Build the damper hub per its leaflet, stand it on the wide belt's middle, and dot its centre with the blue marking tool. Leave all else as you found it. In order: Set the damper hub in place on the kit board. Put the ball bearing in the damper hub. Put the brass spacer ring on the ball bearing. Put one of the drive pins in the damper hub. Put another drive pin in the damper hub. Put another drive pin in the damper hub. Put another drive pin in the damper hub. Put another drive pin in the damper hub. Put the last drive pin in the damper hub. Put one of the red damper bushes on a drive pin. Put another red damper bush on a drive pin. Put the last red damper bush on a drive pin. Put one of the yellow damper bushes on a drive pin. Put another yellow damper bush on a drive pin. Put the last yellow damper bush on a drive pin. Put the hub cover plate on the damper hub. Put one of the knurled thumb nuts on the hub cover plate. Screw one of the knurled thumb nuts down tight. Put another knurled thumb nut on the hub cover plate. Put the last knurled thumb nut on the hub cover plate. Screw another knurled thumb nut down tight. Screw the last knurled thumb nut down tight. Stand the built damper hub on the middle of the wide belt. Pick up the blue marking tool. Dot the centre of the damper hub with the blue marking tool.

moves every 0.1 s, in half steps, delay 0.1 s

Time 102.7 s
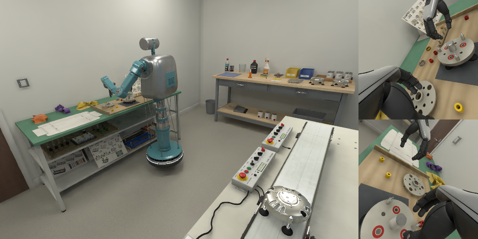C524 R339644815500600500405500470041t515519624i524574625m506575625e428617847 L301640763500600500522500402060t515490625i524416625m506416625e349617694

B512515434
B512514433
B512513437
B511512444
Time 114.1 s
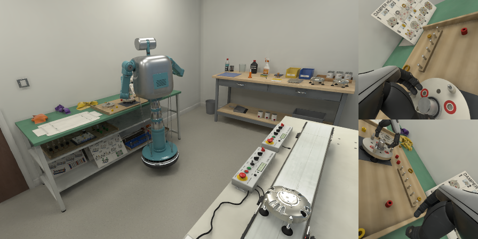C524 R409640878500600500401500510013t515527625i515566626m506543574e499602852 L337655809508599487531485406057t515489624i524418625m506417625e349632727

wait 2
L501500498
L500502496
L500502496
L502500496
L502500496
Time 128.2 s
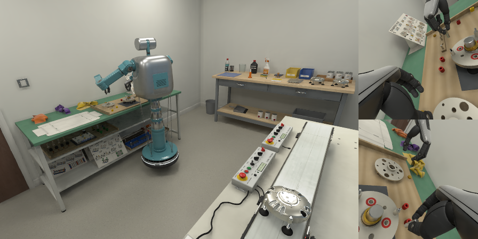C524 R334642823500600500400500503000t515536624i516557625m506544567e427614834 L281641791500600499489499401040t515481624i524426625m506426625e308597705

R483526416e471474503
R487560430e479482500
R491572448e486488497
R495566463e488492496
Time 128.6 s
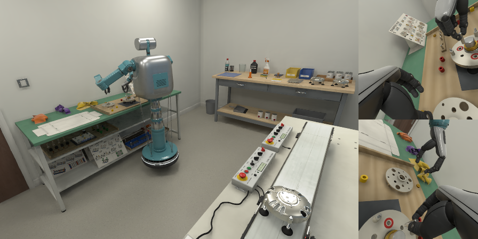C524 R331647805500600501400500503000t515536624i516557625m506544567e421609835 L281641791500600499489499401040t515481624i524426625m506426625e309597705

R496540482e492496498
R498514495e497498501
hold
L500500500
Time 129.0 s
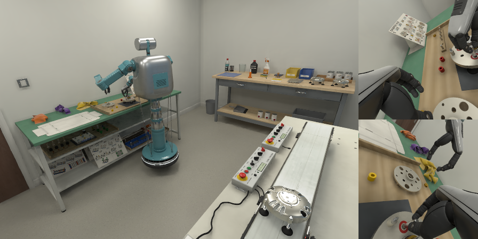C524 R330656800500600500400500503000t515536624i516557625m506544567e419607835 L281641791500600499489499401040t515481624i524426625m506426625e309597705

hold
Lt500503501i499495501m500504498
Lt500513502i497485502m499517488
Lt500521501i496475500m499529468
Lt501522499i495478498m500524459
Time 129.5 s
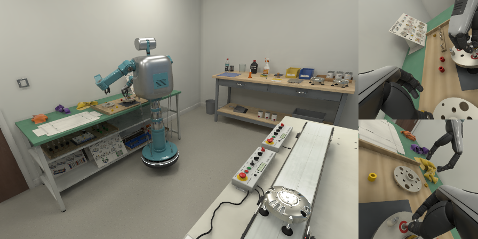C524 R330656800500600500400500502000t515536624i516557625m506544567e419607835 L281641791500600500489500401045t515485625i523419627m506433621e309597705

Lt500516498i494488497m501511466
Lt500512497i496493497m501502482
Rt501505499m500501499 Lm500500493
Li499497499
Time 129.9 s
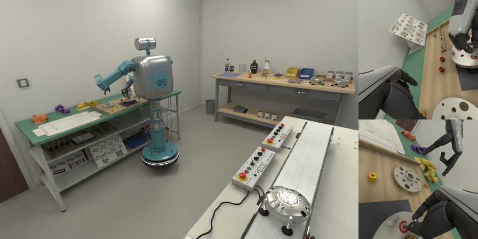C524 R330656800500600500400500502000t515536624i516557625m506544567e419607835 L281641791500600500489500401067t515509624i516397624m506456577e309597705

Lm500500499
hold
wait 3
Lt500489502i500512502
R501502498e499492506 Lt500483502i500518502
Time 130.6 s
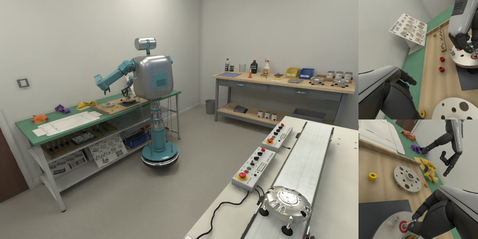C524 R330656801500600500400500502000t515536624i516557625m506545566e419607835 L281641791500600500489500401071t515512623i515395624m506456575e309597705

R501506498e497490510 Lt500484501i500516501
R500508500e496492507 Lt500489500i500512500
R502512501e499498502 Lt500490500i500512500
R500512500 Lt500487500i500512500
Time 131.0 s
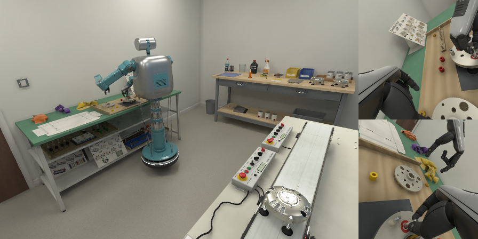C524 R330657800500600500400500502000t515536624i516557625m506545566e418606836 L281641791500600499489499401042t515493625i515416625m506456575e309597705

R500514500 Lt500488500i500512500
R500514500 Lt500490500i500512500
R500510500 Lt500491500i500505500
Lt500495500i500502500
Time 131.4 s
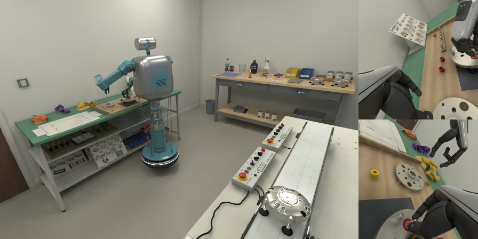C524 R330660800500600500400500502000t515536624i516557625m506545566e418607835 L281641791500600500489500401021t515480625i515431626m506456575e309597705

R500500500 Lt500497499i500506499m500500499
Lt500499500i500503500m500500499
Rt501504499i500496499 Lt500498500
Rt500501500i500499500 Lt500499500m500500501
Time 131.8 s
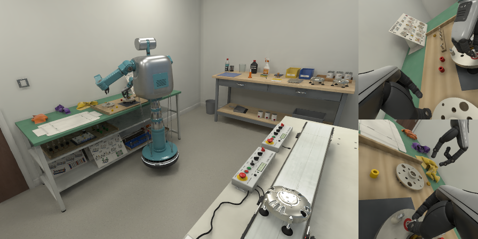C524 R330660800500600500400500502000t515536624i516557625m506545566e419607835 L281641791500600500489500401015t515475624i515434625m506456574e309597705

Rt500499500i500501500 Lt500497499i500502499
Rt500499500i500501500 Lt500498500i499500500
Rt500498500i500502500
Rt500497500i500502500 Li500499500
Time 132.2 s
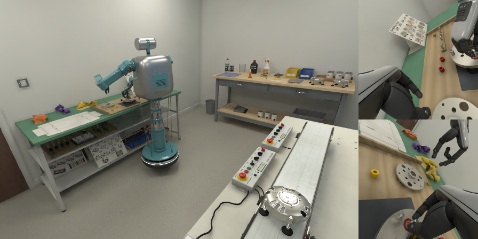C524 R330660800500600500400500502002t515535625i516558626m506545566e419607835 L281641791500600500489500401013t516473624i515434625m506457574e309597705

Rt500495500i499505500m500500501
Ri499505500m500499503
Rm500499504
Rm500499505
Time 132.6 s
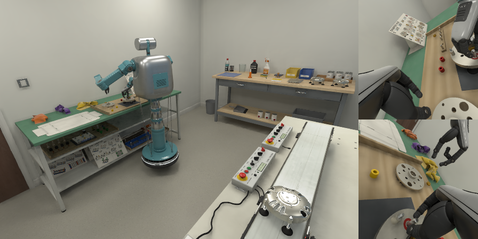C524 R330660800500600500400500502008t515530625i516563626m506544569e419607835 L281641791500600500489500401013t516473624i515434625m506456575e309597705

hold
hold
R500496500m500500502
R501470503e493474521
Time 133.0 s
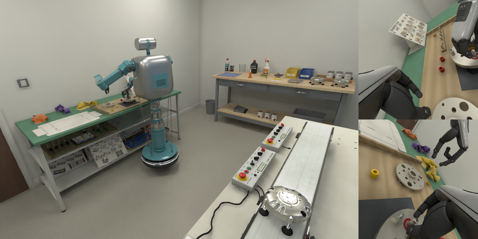C524 R330660800500600500400500502009t515530625i515564626m506543573e419607835 L281641791500600500489500401013t516473624i516434625m506456575e309597705

R502444513t500498500i500501500e491458538
R512442542i500502500e508462549
R521458572t500498500e530474554
R527484594e545482556
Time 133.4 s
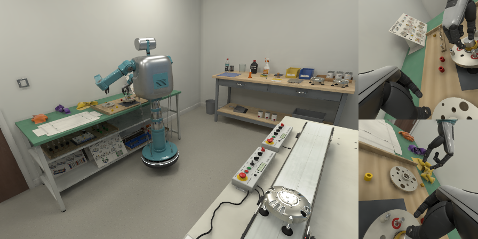C524 R332650806500600500400500502011t515528625i515565626m506543574e418601842 L281641791500600500489500401013t516473624i516434625m506456575e309597705

R530506602e552488552
R528518605
R528518605
R530518606
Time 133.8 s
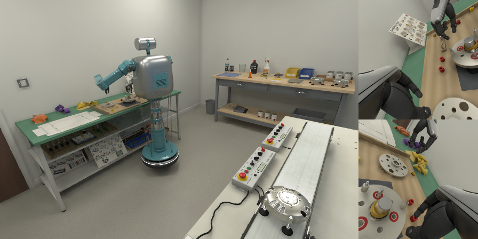C524 R338651828500600500400500502012t515527625i515566626m506543574e429598853 L281641791500600500489500401013t516473624i516434625m506456575e309597705

R530520606
R528522605
R528522601
R525526590
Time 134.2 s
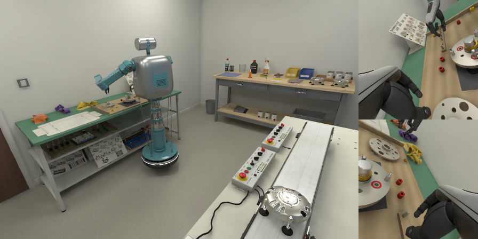C524 R344656851500600500400500502012t515527625i515566626m506543574e438596859 L281641791500600500489500401013t516473624i516434625m506456575e309597705

R520530574
R513522541
R506508514
hold
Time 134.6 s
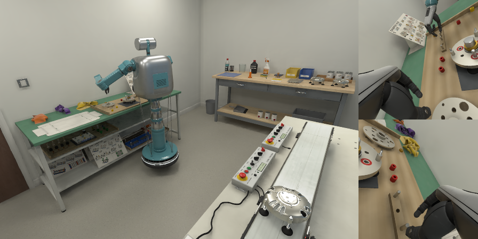C524 R348660863500600500400500502012t515527625i515566626m506543574e442596861 L281641791500600499489499401013t516473624i516434625m506456575e309597705

hold
R498520499e495502497
R498538499
R498542499
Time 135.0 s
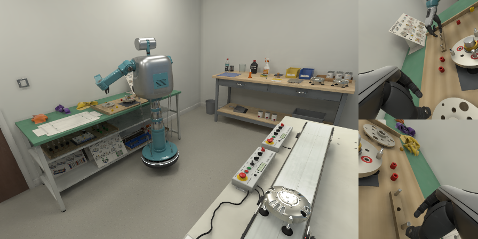C524 R348663863500600500400500502012t515527625i515566626m506543574e441596861 L281641791500600499489499401013t516473624i516434625m506456575e309597705

R500536500
R501522498
hold
hold
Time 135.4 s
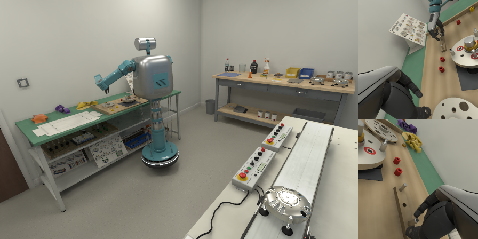C524 R348669863500600500400500502012t515527625i515566626m506543574e440599858 L281641791500600500489500401013t516473624i516434625m506456575e309597705

Rt500504500i500496500
Rt500506500i500494500
Rt500506500i500494500
Rt500506500i500493500
Rt500505500i501493500
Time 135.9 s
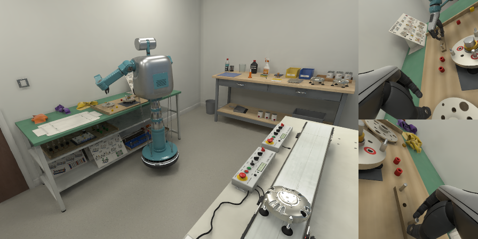C524 R348669863500600500400500502005t515532625i516561626m506543574e440599858 L281641791500600500489500401013t516473624i516434625m506456575e309597705

Rt500505500i501493500
Rt500502499i501496499
Rt500505498i501493497m500500498
Rt501506498i501494497m500500497
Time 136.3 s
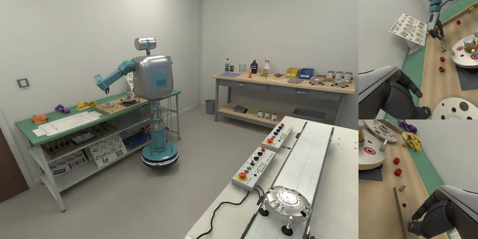C524 R348669863500600500400500502000t515535625i516556627m506543574e440599858 L281641791500600500489500401013t516473624i516434625m506456575e309597705

R500494500t501508498i501493498m500500497
R500486500t501508498m500500497
R499476502
R500468500i501492497m500500497
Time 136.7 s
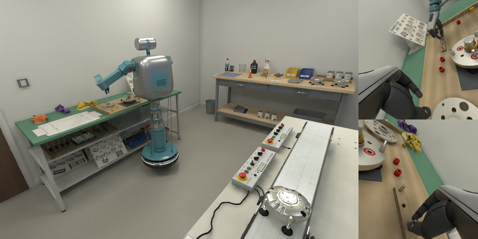C524 R348668863500600500400500502000t515536625i516556626m506543571e440598859 L281641791500600500489500401013t516473624i516434625m506456575e309597705

R498448490500498500500m500500497
R498426478500496500500
R495412463500496500500i501492498m500501498
R492412446500496500500e500464518
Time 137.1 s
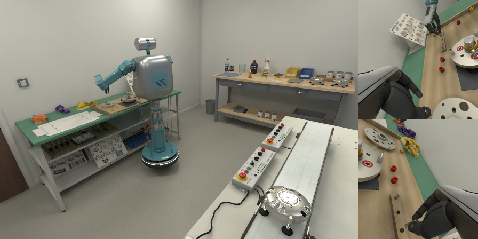C524 R348657861500600500400500501000t515536625i516556626m506544567e442594862 L281641791500600500489500401013t516473624i516434625m506456575e309597705

R492430426500494500500e491472509
R490450409498492499500
R487466396498490499500
R486476393500490500500
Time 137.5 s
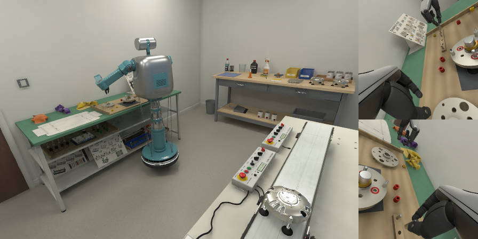C524 R346642846500600500400500497000t515536625i516556626m506544566e440589864 L281641791500600500489500401013t516473624i516434625m506456575e309597705

R487482391500490500500
R487486391498492499500
R486498393498492499500
R487518396500490500500
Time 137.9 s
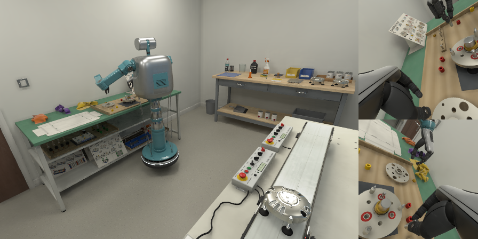C524 R343637823500600500401500490000t515536625i516556626m506544566e432591859 L281641791500600499489499401013t516473624i516434625m506456575e309597705

R490546409e462528457
R492570426500496500500
R493576444
R495570459
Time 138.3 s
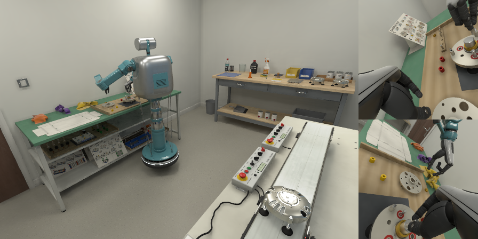C524 R341646803500600500401500485000t515536625i516556626m506544566e424597850 L281641791500600499489499401013t516473624i516434625m506456575e309597705

R499542477
R499516493
R500502500
hold
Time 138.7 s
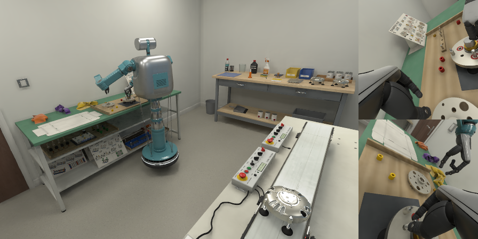C524 R340656798500600500401500485000t515536625i516556626m506544566e423602845 L281641791500600500489500401013t516473624i516434625m506456575e309597705

hold
R499500502
R497502501
R497506501
R500508500
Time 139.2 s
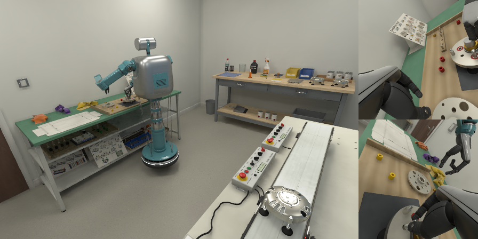C524 R340656798500600500401500485000t515536625i516556626m506544566e423602845 L281641791500600500489500401013t516473624i516434625m506456575e309597705

R500510500
R500512500
R500514500
R500516500
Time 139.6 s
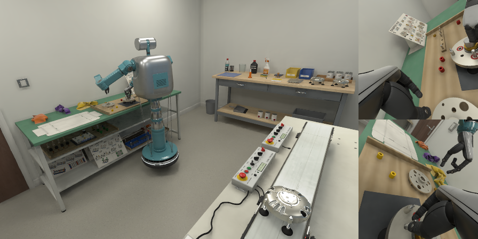C524 R340658798500600500401500485000t515536625i516556626m506544566e423603844 L281641791500600499489500401013t516473624i516434625m506456575e309597705

hold
hold
hold
Rt501504499i501496499
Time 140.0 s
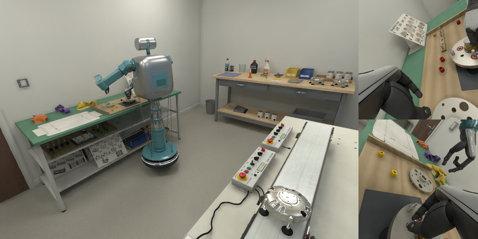C524 R340660798500600500401500485000t515536625i516556626m506544566e423604843 L281641791500600500489500401013t516473624i516434625m506456575e309597705

Rt500501500i500499500
Rt500499500i500501500
Rt500498500i500501500
Rt500498500i500502500
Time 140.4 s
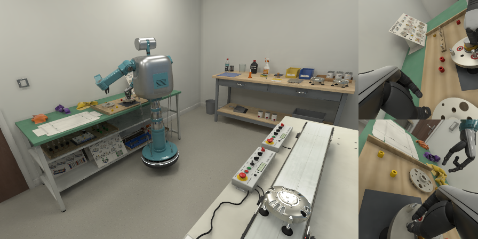C524 R340660798500600500401500485001t515535625i516557627m506544566e423604843 L281641791500600500489500401013t516473624i516434625m506456575e309597705

R500502500t500497500i499503500
Rt500493500i499508499m500500502
Rt500495500i499507499
Rt500498499i500504499m500500502
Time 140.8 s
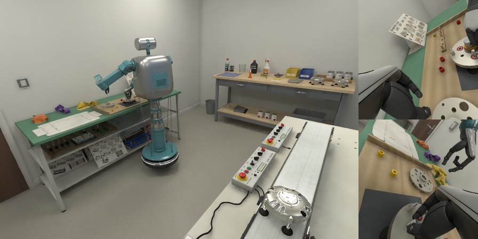C524 R340661798500600500401500485006t515531625i515560626m506545566e423604843 L281641791500600500489500401013t516473624i516434625m506456575e309597705

Rm500500502
Rm500500502
Rm500500502
Rm500500502
Rm500500502
Rm500500502 L513506514500498500500
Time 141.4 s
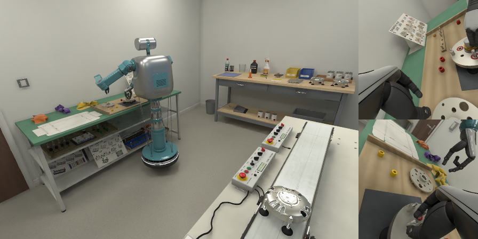C524 R340661798500600500401500485010t515529624i515564625m507544571e423604843 L281641791500600500489500401013t516473624i516434625m506456575e309597705

Rm500500502 L538514540500494500500
R501484503 L558522562500492500500
R503456504500502500500m500500502 L570524573500490500500
R514440516500504500500t500493500i500506500e506472531 L574526578500490500500
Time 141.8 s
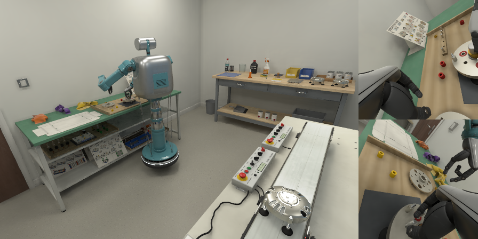C524 R340658798500600500401500485010t515529624i515564625m507544573e423604844 L290645800500600499493499400013t516473624i516434625m506456575e310601709

R532438537500506500500t500490500i500510500m500499501 L576528579500490500500
R551450558500508500500 L575528580502488501500
R562468571500508500500 L575528580502488501500
R568484577500508500500 L576526579500490500500
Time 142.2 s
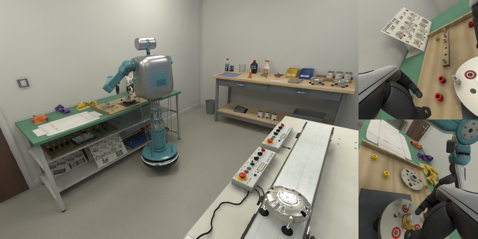C524 R348646807499600500401499490023t515520624i515574625m507543574e429599852 L306651817500600499502499400013t516473624i516434625m506456575e314609721

R567490578500506500500 L576526579500490500500
R569492579499506497500e584474547 L576528579502490501500
R569490579499506497500 L576528579502490501500
R570490578500506500500 L570526573500490500500
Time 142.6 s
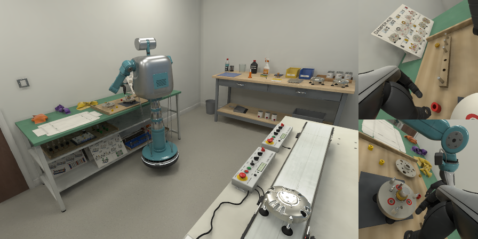C524 R363644824500600500400500495024t515519624i515574625m507543574e447595863 L322656834500600499509499400013t516473624i516434625m506456575e323616737

R568490577500506500500 L563522565500490500500
R568492577501506498500 L545516547
R567492578501506498500 L521508520502498501500
R567490578498506499500
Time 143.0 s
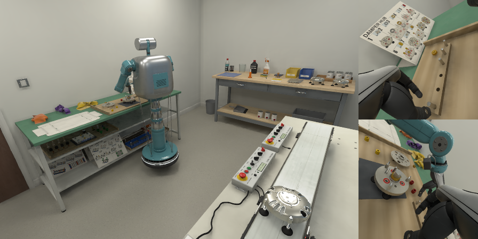C524 R378642841500600500400500499024t515519624i515574625m507543574e467589868 L334661846501600499515499401013t516473624i516434625m506456575e333619750

R567490578498506499500e585456502
R569492579500506500500e579454496
R569492579501506498500 L500500500
R569492579501506498500
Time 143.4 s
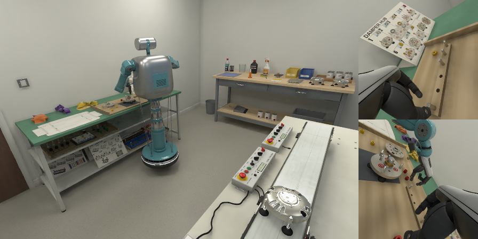C524 R392640858499600500400499504024t515519624i515574625m507543574e485580869 L334661846500600500515500401013t516473624i516434625m506456575e333619750

R569492579500506500500
R565498575500506500500
R555510563500508500500
R538514543
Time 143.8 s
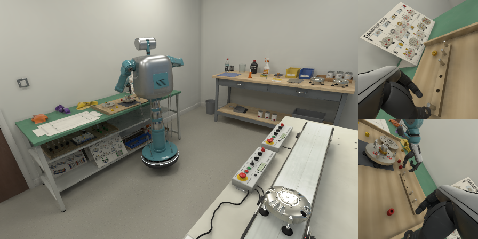C524 R406639874499600500400499508024t515519624i515574625m507543574e499574865 L334660846500600500515500401013t516473624i516434625m506456575e333619750

R517508520
R504502505501502498500
hold
hold
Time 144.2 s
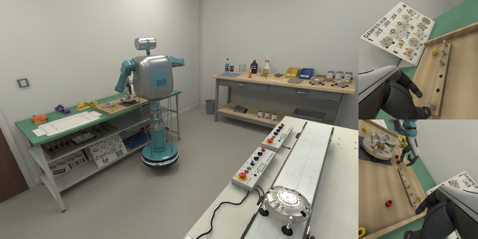C524 R410640878500600500401500511024t515519624i515574625m507543574e502573864 L334661846500600500515500401013t516473624i516434625m506456575e333619750

hold
L499518502
L497536501
L500542500
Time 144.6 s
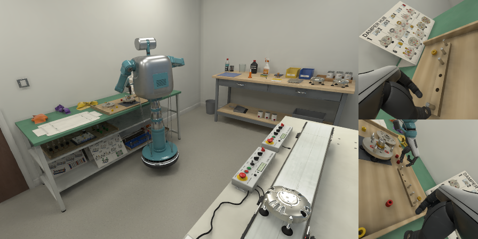C524 R410640878500600500401500511024t515519624i515574625m507543574e502573864 L333663846500600500515500401013t516473624i516434625m506456575e334619750

L500536500
L500522500
hold
hold
